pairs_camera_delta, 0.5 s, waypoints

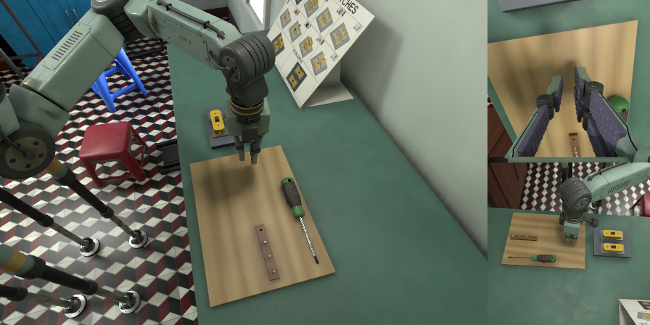R 9 -22 596, 2 58 81, 100 -8 4, 15. Camera 552, -2 -59 -81

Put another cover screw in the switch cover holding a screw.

position x=+23 y=+120 z=-83 rotation rx=-1.0 ry=-28.4 rz=-39.9
